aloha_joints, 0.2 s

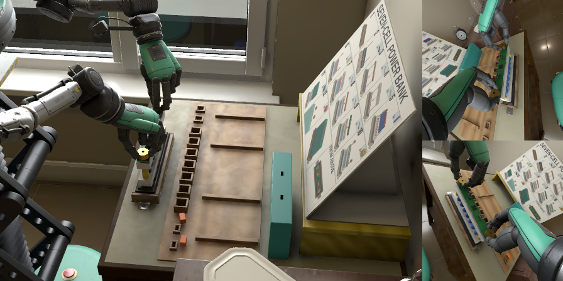R joints 90 51 -113 130 34 -51 67, 385 -59 923, 3 0 -100, 83 55 3, 16, tips 14 31 124, 24 62 125, 7 61 125, -10 41 56, -22 42 51. L joints 10 41 -22 125 54 -73 -16, 383 115 923, 1 -2 -100, -55 83 -2, 16, tips 16 -31 124, 25 -60 126, 7 -62 125, -10 -42 56, -22 -42 51. Torso joints 326. Base. Camera 627 -1024 1714, -8 79 -61, 99 11 0
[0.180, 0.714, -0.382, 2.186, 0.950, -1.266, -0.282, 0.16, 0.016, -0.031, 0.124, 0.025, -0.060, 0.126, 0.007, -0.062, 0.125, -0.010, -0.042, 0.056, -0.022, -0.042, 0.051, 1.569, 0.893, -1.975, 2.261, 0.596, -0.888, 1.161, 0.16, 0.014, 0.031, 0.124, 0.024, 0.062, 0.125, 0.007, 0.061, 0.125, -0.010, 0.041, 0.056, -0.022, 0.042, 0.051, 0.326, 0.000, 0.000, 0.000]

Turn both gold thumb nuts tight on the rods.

[0.290, 0.728, -0.423, 2.059, 1.206, -1.320, -0.627, 0.01, 0.017, -0.049, 0.118, 0.022, -0.050, 0.122, 0.006, -0.054, 0.121, -0.010, -0.042, 0.056, -0.021, -0.041, 0.052, 1.493, 0.801, -1.913, 2.277, 0.511, -1.187, 1.492, 0.01, 0.019, 0.049, 0.118, 0.022, 0.050, 0.122, 0.006, 0.051, 0.121, -0.010, 0.042, 0.056, -0.021, 0.041, 0.052, 0.326, 0.000, 0.000, 0.000]
